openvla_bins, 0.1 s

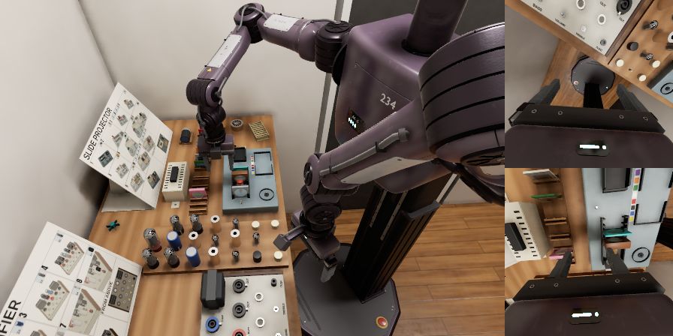R -109 -4 1020, 4 69 72, 100 -6 0, 66. L 136 206 716, 5 69 72, -47 -63 62, 110. Base. Camera 864, -4 -69 -73

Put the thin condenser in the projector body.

113 137 127 129 129 129 152 128 128 128 128 128 128 255 128 128 128
